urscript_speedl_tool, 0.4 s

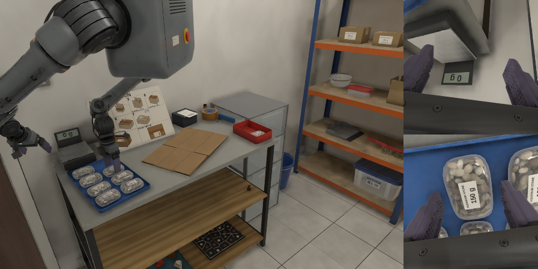R -432 675 1069, 0 100 0, 72 0 -69, 76. L -723 552 1023, -3 82 57, -100 0 -5, 94. Base. Camera 714, -2 44 90, 100 3 0

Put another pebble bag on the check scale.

speedl(in_tool([0.011, 0.085, -0.057, -0.01, -0.01, 0.81]), a=5) # right
rq_move(48) # right
speedl(in_tool([0.000, 0.000, 0.000, 0.00, 0.00, 0.00]), a=5) # left
rq_move(0) # left
set_base([0.000, 0.000, 0.000])
